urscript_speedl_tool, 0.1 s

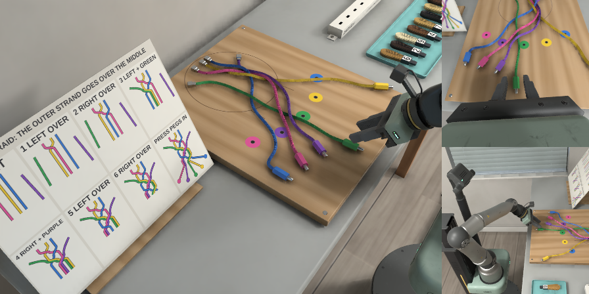R 290 694 659, -58 74 35, 53 0 85, 34. Camera 751, 0 75 66, 100 0 0

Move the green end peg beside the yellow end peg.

speedl(in_tool([-0.027, 0.001, 0.050, -0.05, 0.04, 0.08]), a=5)
rq_move(177)
